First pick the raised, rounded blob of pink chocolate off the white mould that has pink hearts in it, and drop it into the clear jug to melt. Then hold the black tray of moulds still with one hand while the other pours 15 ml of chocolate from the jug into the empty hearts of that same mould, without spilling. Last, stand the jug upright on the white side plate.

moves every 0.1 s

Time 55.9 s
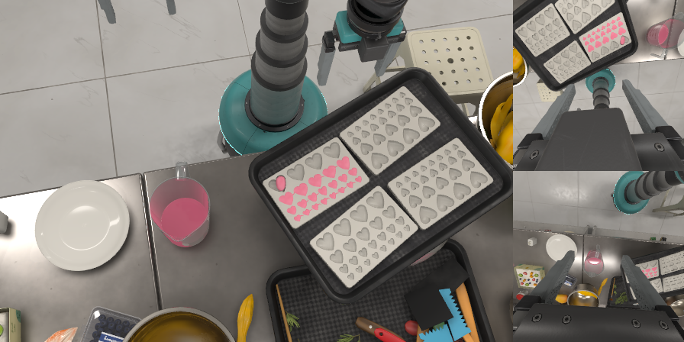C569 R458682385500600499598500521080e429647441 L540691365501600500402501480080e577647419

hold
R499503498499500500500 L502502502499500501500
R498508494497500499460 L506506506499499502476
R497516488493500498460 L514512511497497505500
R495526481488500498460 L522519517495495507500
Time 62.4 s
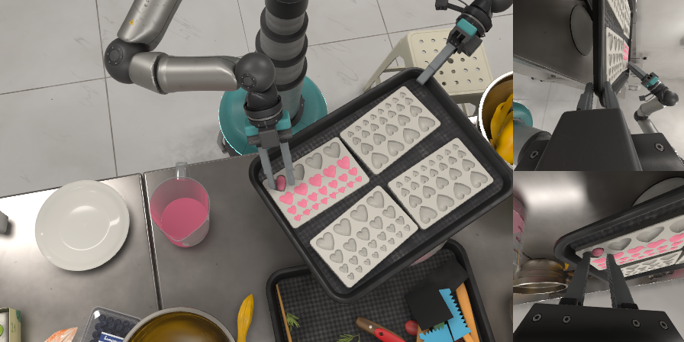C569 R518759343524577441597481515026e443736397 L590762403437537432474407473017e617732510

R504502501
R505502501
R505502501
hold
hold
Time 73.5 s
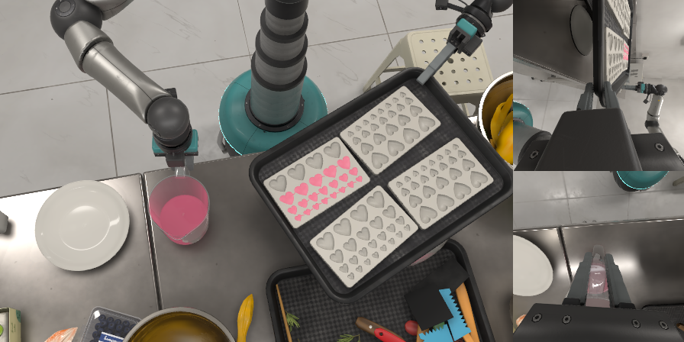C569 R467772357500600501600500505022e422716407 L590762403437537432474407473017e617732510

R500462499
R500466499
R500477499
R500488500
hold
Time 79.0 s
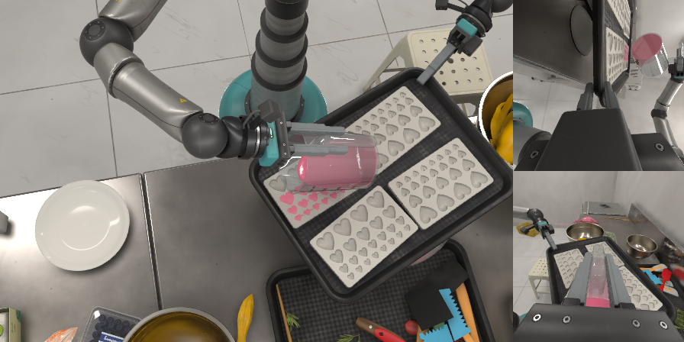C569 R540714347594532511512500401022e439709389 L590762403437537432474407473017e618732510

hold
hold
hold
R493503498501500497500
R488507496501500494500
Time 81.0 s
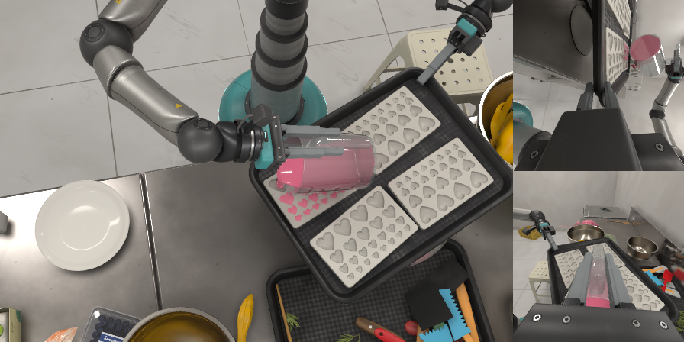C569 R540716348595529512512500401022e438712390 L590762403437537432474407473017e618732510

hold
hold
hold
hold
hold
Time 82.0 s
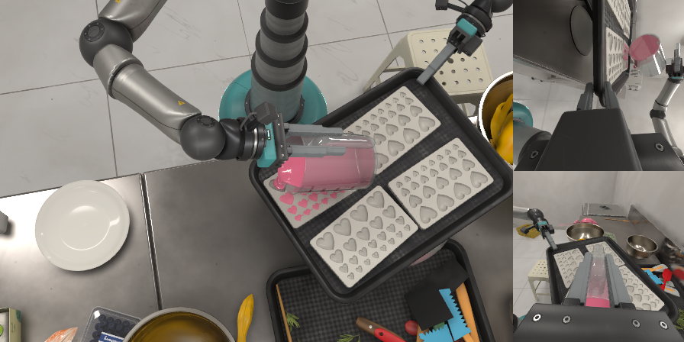C569 R540716348595530511512500401022e438711390 L590762403437537432474407473017e618732510

R493500496501499498500
R486501493501499496500
R486500494501500495500
R491499498500501495500
hold
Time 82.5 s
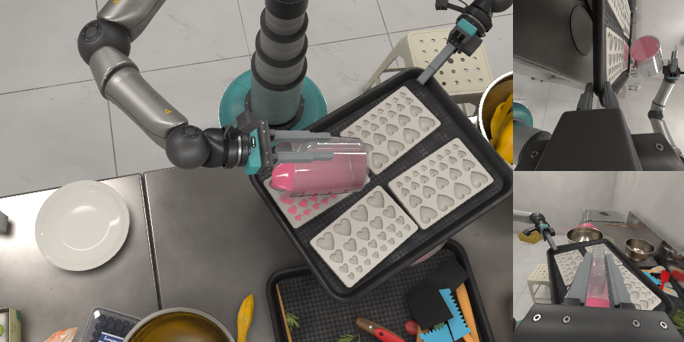C569 R535716345596524512512500401022e437714392 L590762403437537432474407473017e618732510

R499499500500500499500
hold
R502499500
R504499501500500501500
R507499501500500504500
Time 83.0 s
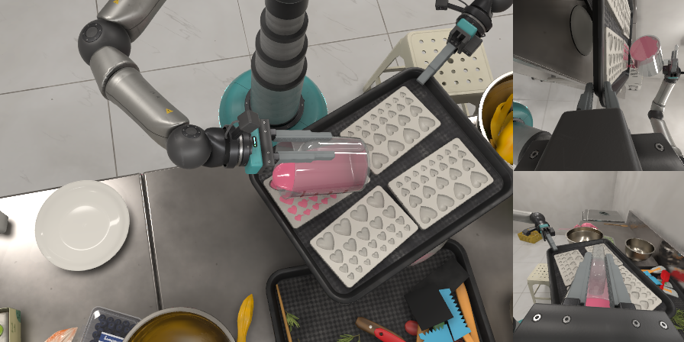C569 R535716346596524512512500401022e437714391 L590762403437537432474407473017e618732510

R508498501499500505500
R508497501499500504500
R506498501500500503500
hold
hold
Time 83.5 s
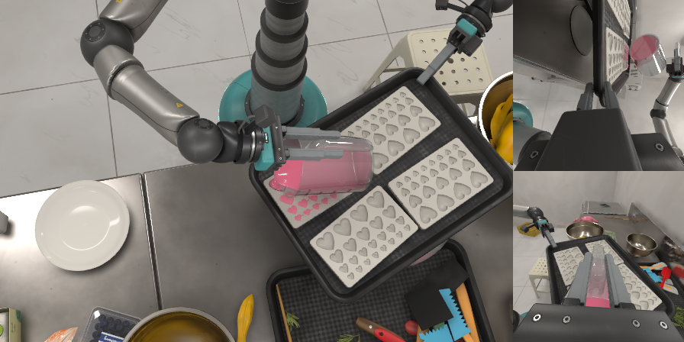C569 R539716346594531511512500401022e439711389 L590762403437537432474407473017e618732510

R501499501500500500500
R505499503
R509499507
R515499511500500499500
R518500514
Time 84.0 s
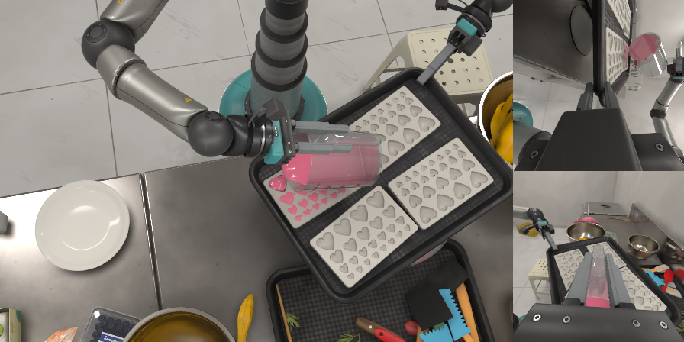C569 R542716349594531511512500401022e439711389 L590762403437537432474407473017e618732510

R516500513
R511499509
R506498504
hold
hold
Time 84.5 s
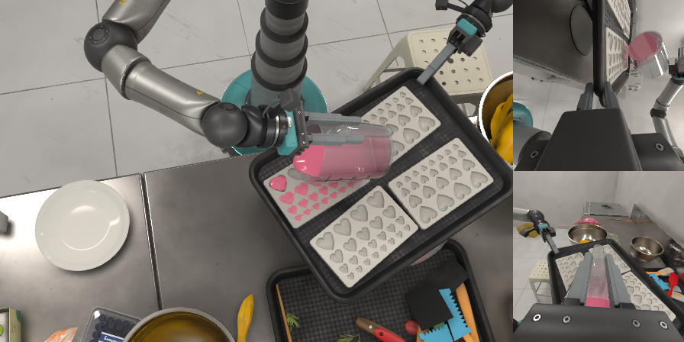C569 R548716353594531511512500401022e440711388 L590762403437537432474407473017e618732510

hold
hold
hold
hold
hold
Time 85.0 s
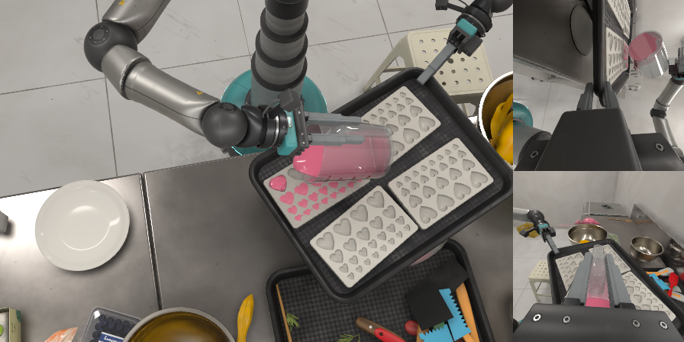C569 R548716353594531511512500401022e441711388 L590762403437537432474407473017e618732510

hold
hold
hold
hold
R495501498501500496500
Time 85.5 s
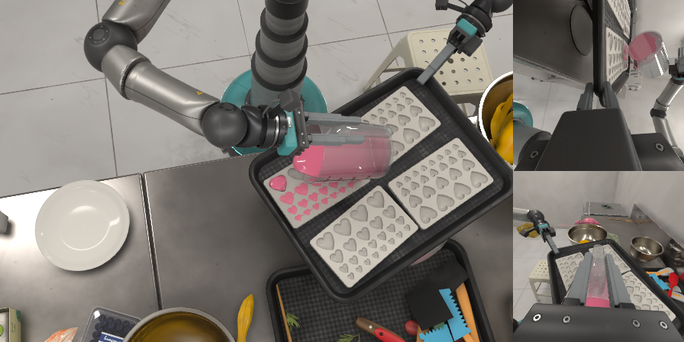C569 R548716353594531512512500401022e440711388 L590762403437537432474407473017e618732510

R490501495501500493500
R488500495501500493500
R491497498501500494500
R495498500501500496500
R498499500500500498500
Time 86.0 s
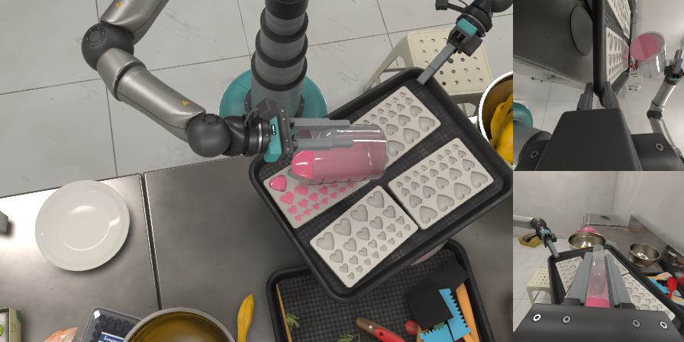C569 R543716351597521512512501401022e438716391 L590762403437537432474407473017e618732510

R501499500
R504499501
R508500502500500502500
R511502503500500505500e505489494
R512499503499500506500
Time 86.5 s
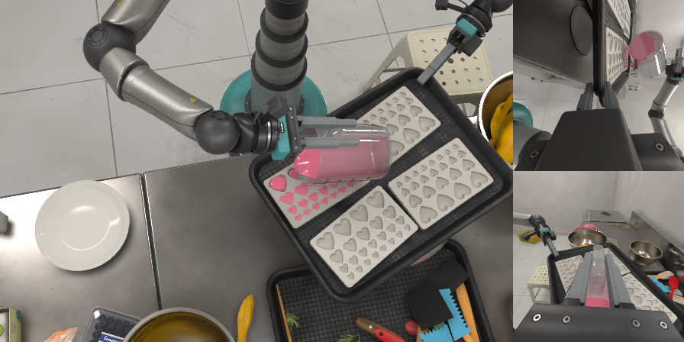C569 R547716352596526512512501401022e439714390 L590762403437537432474407473017e618732510

R511497503499500506500
R507497502499500504500
R503499501500500502500
hold
R500499500
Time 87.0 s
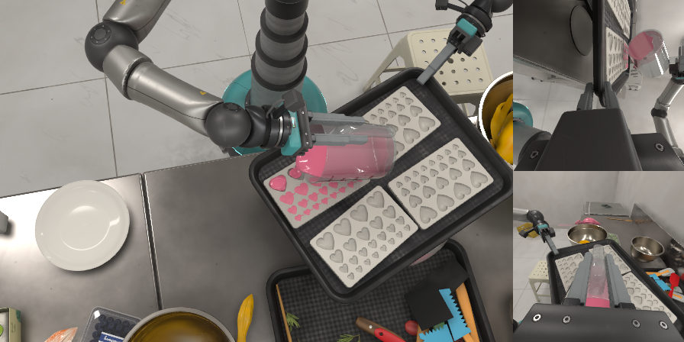C569 R549716353594532512512500401022e441710388 L590762403437537432474407473017e618732510

R503499502
R508499506
R514499511
R517499513500500499500
R515499511
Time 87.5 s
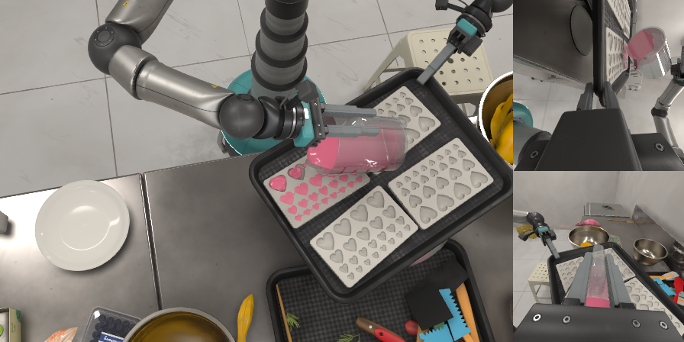C569 R554716357594531511512500401022e443710387 L590762403437537432474407473017e618732510

R510499507
R504499503
R501499501
hold
hold
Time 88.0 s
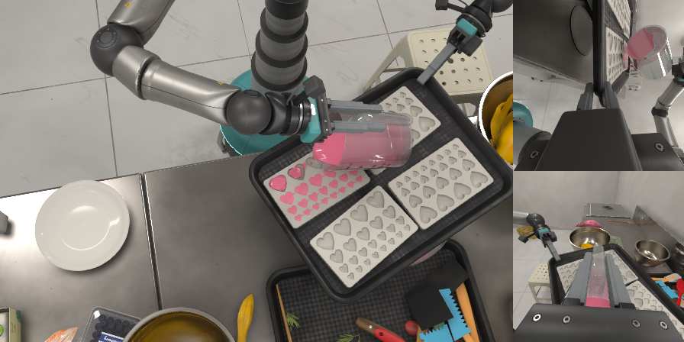C569 R557716358594531511512500401022e444710386 L590762403437537432474407473017e618732510

hold
hold
hold
hold
hold
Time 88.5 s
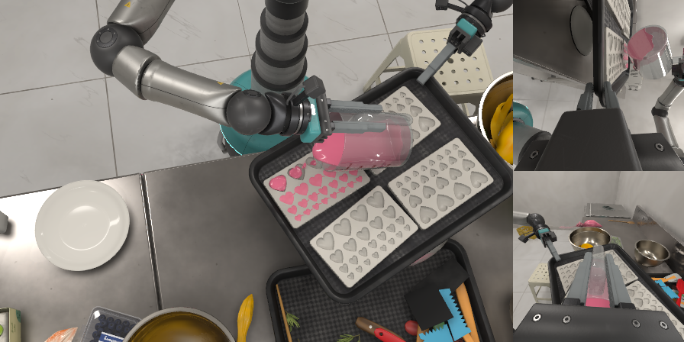C569 R557716358594531512512500401022e444710386 L590762403437537432474407473017e618732510

hold
hold
R499499500500500499500
R495501499501500496500
R491502497501500493500
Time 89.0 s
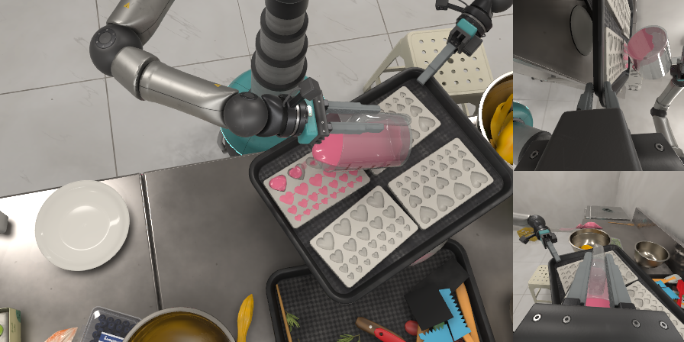C569 R556716358595529512512501401022e443711387 L590762403437537432474407473017e618732510

R489499497501500491500
R489495498501500492500
R493496499501500495500
hold
R502498500
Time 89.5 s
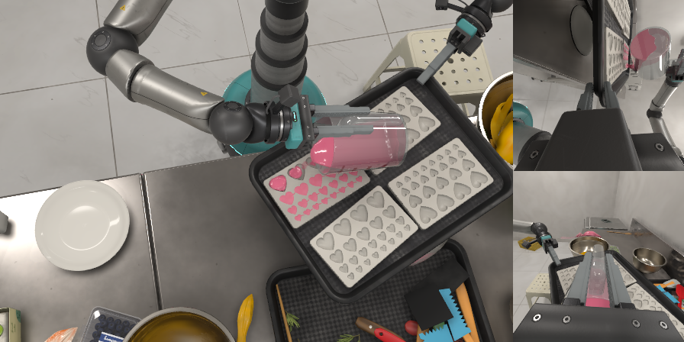C569 R552715357598519512512501401022e440716390 L590762403437537432474407473017e618732510

R504499501
R509502502499500503500
R513503503499500506500
R514501504499500508500
R512498504499500507500
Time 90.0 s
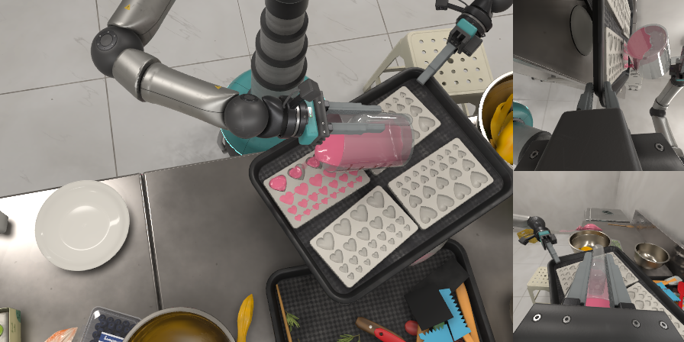C569 R558716359595528512512500401022e443712387 L590762403437537432474407473017e618732510

R507497502499500504500
hold
hold
hold
R500499500
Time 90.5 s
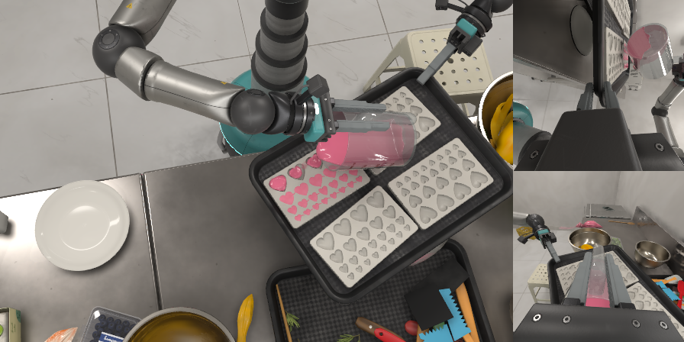C569 R559716359594531511512500401022e445710386 L590762403437537432474407473017e618732510

hold
hold
hold
hold
hold
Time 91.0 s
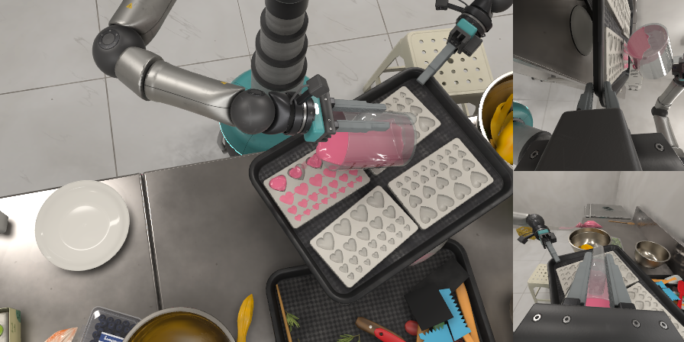C569 R559716359595531511512500401022e445710386 L590762403437537432474407473017e618732510

R503499502
R507499505
R513499509
R515499511501500500500
R513499509
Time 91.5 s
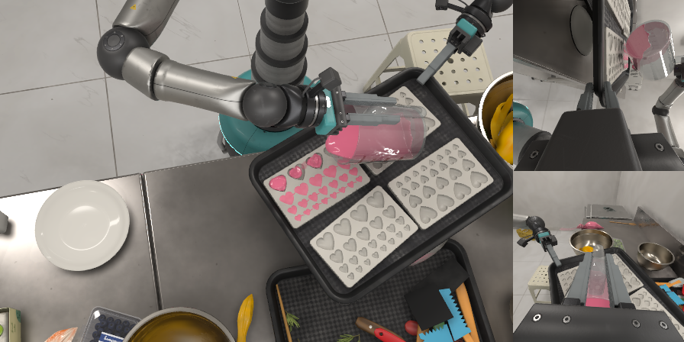C569 R564716363594531512512500401022e447709385 L590762403437537432474407473017e618732510

R508499506
R500500502500500496500
R492502500501500492500
R488499498501500491500
R489495498501500492500
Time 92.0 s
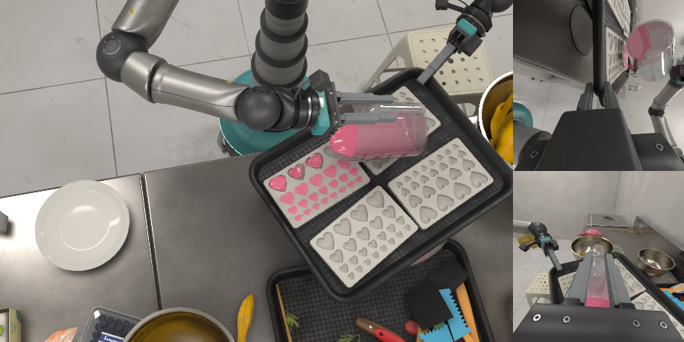C569 R562716363597521512512500401022e445714386 L590762403437537432474407473017e618732510

R493495499501500495500
hold
R501499500500500499500
R504500501
R509502502500500503500
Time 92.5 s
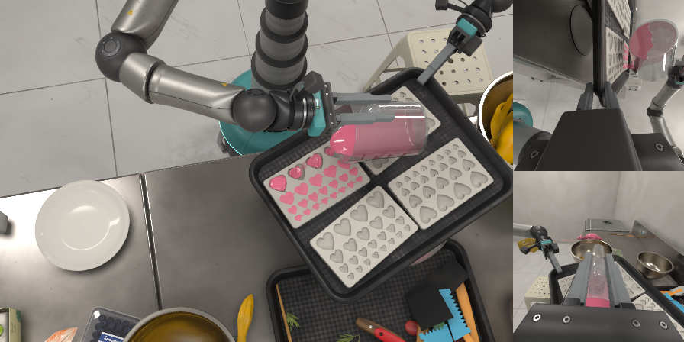C569 R562716363598519512512500401022e444717387 L590762403437537432474407473017e618732510

R513504503499500507500
R515501503499500508500
R514498504499500508500
R512496503499500509500e513473491
R510496501499500509500
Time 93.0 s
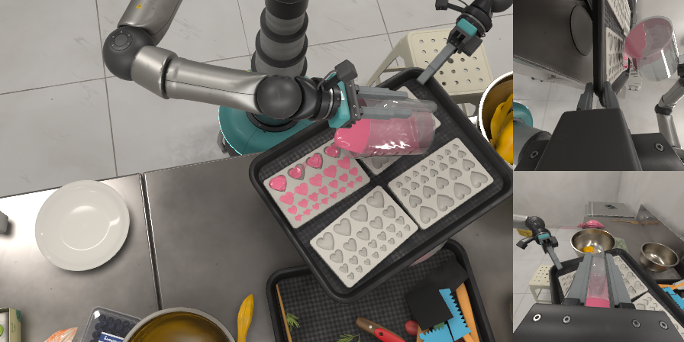C569 R568716365594533512512500401022e450706383 L590762403437537432474407473017e618732510

R508496499499500507500
R507497499499500507500
R507498500499500508500
R508498501499500508500
R508499501499500507500
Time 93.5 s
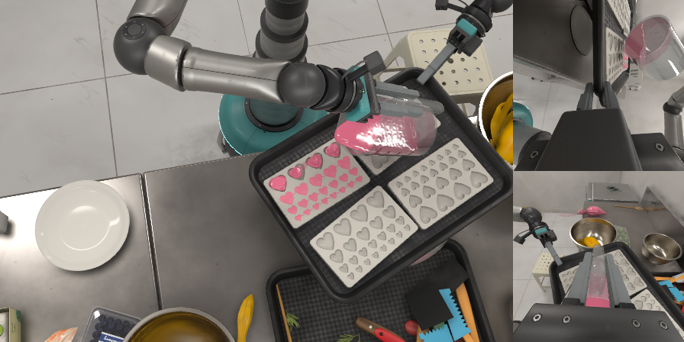C569 R573715365587547511512501401022e457696380 L590762403437537432474407473017e618732510

R507499500499501507500
R506499501499500506500
R505499501499500505500
R504500500499500504500
R504499500499500504500
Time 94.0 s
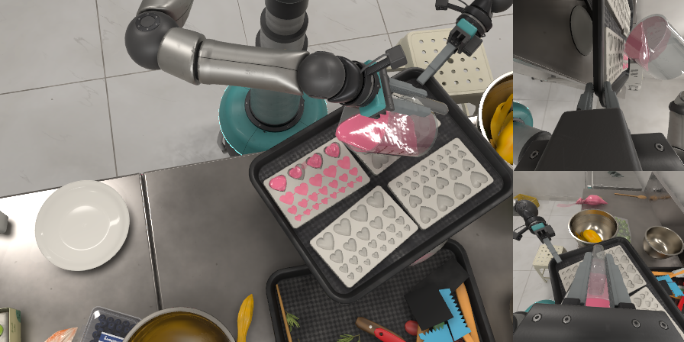C569 R576715365581557510512500401022e463690379 L590762403437537432474407473017e618732510

R502499500500500503500
hold
hold
hold
hold
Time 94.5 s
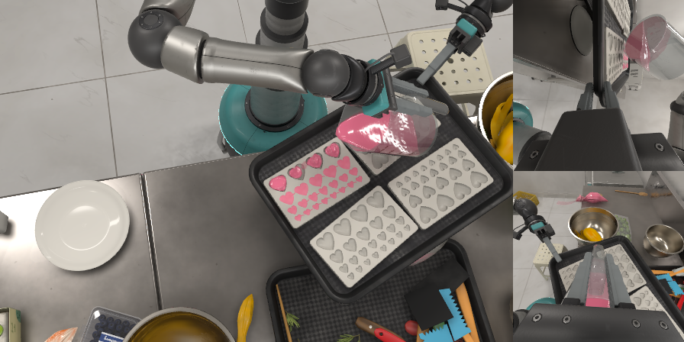C569 R576715365580559510512501401022e464689379 L590762403437537432474407473017e618732510

hold
hold
hold
hold
hold
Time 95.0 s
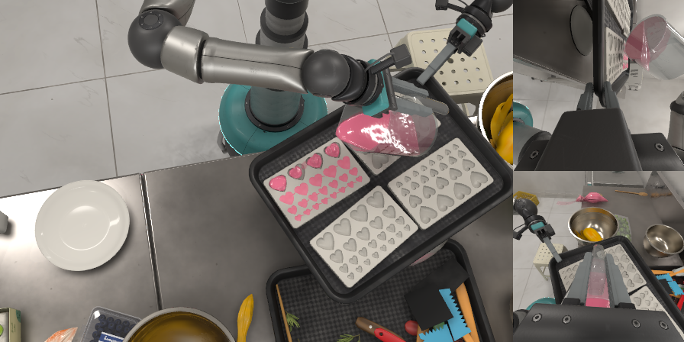C569 R576714365580559510512501401022e464689379 L590762403437537432474407473017e618732510

hold
hold
hold
hold
hold
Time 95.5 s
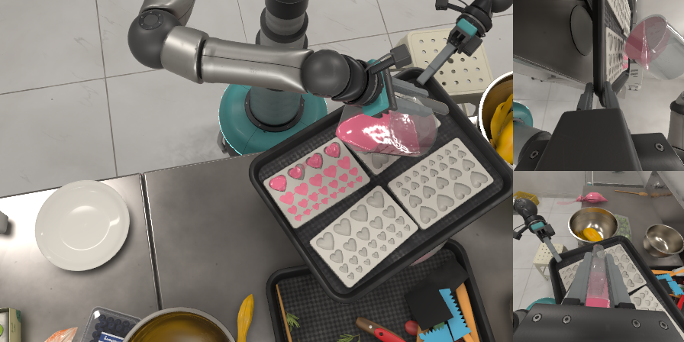C569 R576715365580559510512501401022e464689379 L590762403437537432474407473017e618732510

hold
hold
hold
hold
hold
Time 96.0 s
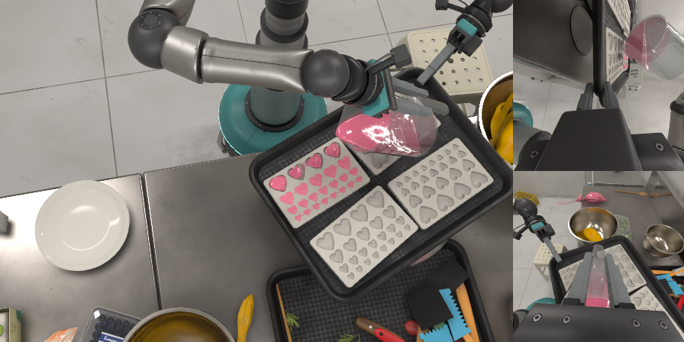C569 R576715365580559510512501401022e464689379 L590762403437537432474407473017e618732510

hold
hold
hold
hold
hold
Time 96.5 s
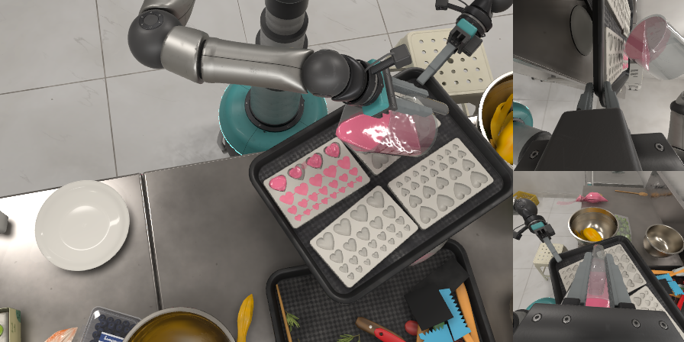C569 R576715365580559510512501401022e464689379 L590762403437537432474407473017e618732510

hold
hold
R494499497500500498500
R487499493500500496500
R477499488501500494500
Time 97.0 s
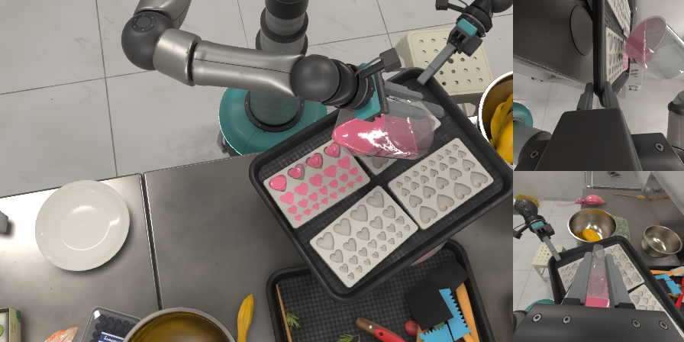C569 R574715364582556510512500401022e461691379 L590762403437537432474407473017e618732510

R470499484501500492500
R464500482501500490500
R463500483501500489500
R467501485502500489500
R472502488502500489500
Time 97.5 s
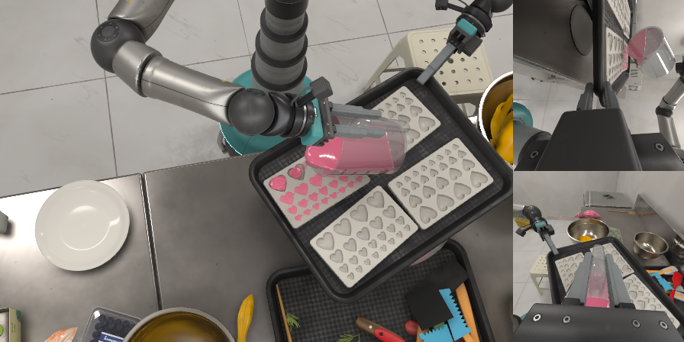C569 R556715355591540511512500401022e446704385 L590762403437537432474407473017e618732510

R479503492501500489500
R483502495501500489500
R487500498501500490500
R490498499501500492500
R495498500501499495500
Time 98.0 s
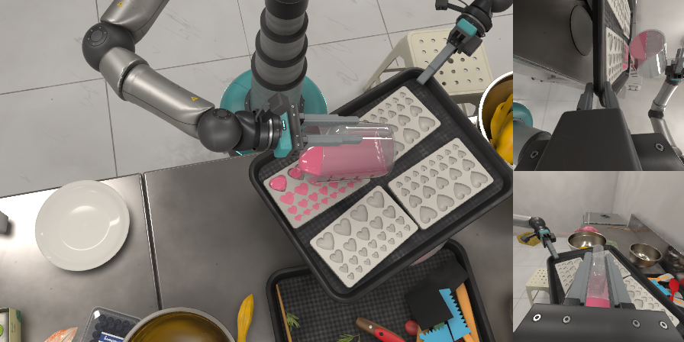C569 R547716353597522512512500401022e439714390 L590762403437537432474407473017e618732510

hold
R500499500
R501499500
R504500500500500502500
R507501501499500505500
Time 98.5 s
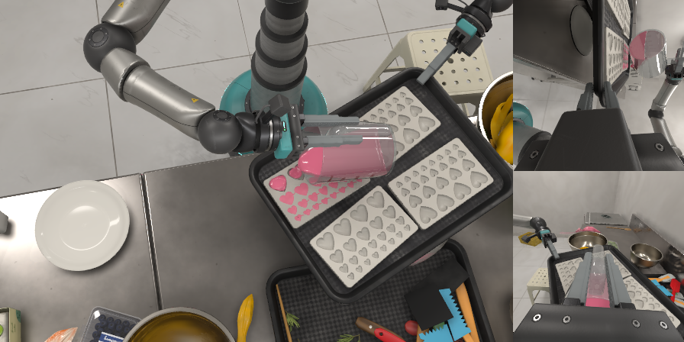C569 R548716353596524512513500401022e439714390 L590762403437537432474407473017e618732510

R509500501499500506500
R508498501499500506500e504485495
R505498501
hold
hold
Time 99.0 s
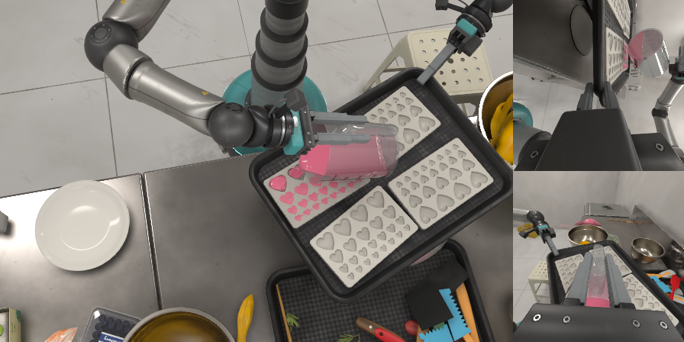C569 R550716353594531512513500401022e441709388 L590762403437537432474407473017e618732510

hold
hold
hold
hold
hold
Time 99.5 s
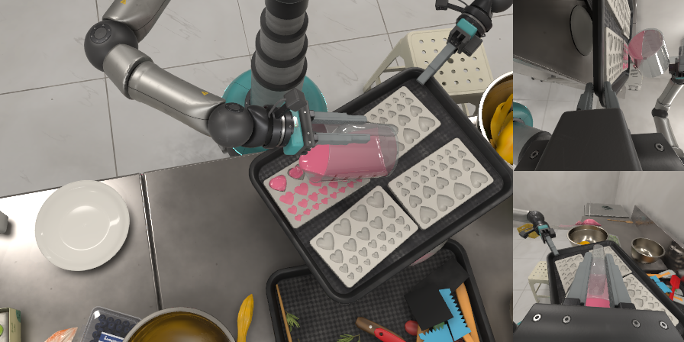C569 R550716353594531512513500401022e441709388 L590762403437537432474407473017e618732510

hold
hold
hold
R497500498501500497500
R494500496501500495500
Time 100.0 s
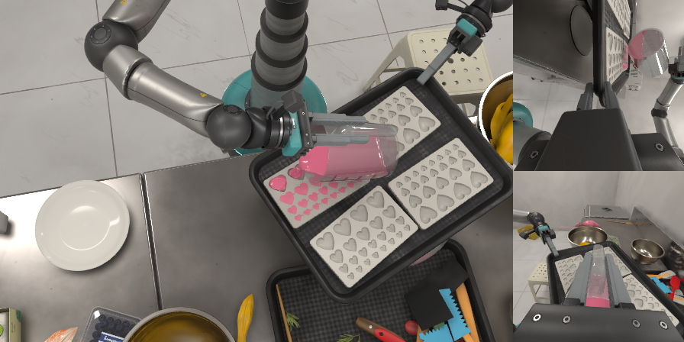C569 R549716353595528512512500401022e441710388 L590762403437537432474407473017e618732510

R492500496501501494500
R492498498501501494500
R495498499501500496500
R498498500500500498500
hold
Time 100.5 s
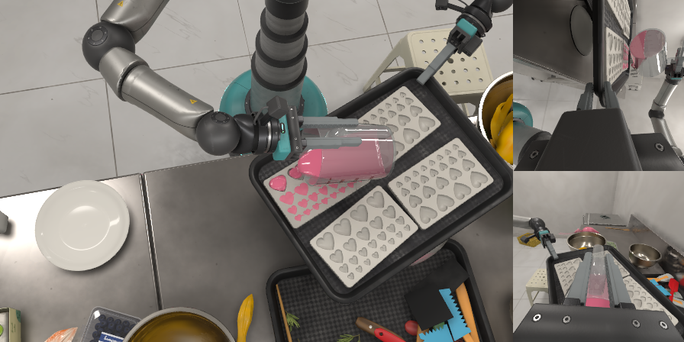C569 R547716352597522511512500401022e439713390 L590762403437537432474407473017e618732510

R501500500500500500500
R504500501500499503500
R508500501499499505500
R510498501499500506500
R510497501499500507500
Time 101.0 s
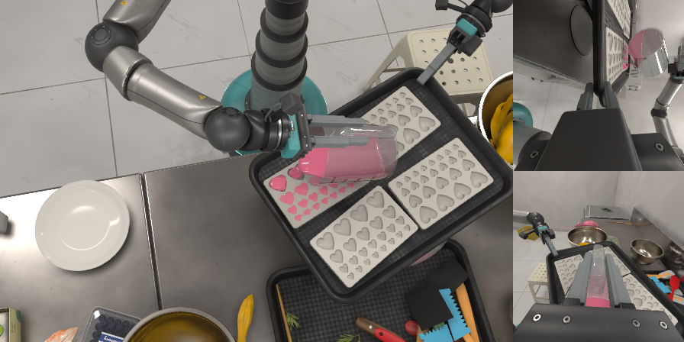C569 R550716352595530512512500401022e441710388 L590762403437537432474407473017e618732510

R510496502499500508500
R511497501499501508500
R509497501499501507500
R507498501499500505500
R507498501499499506500
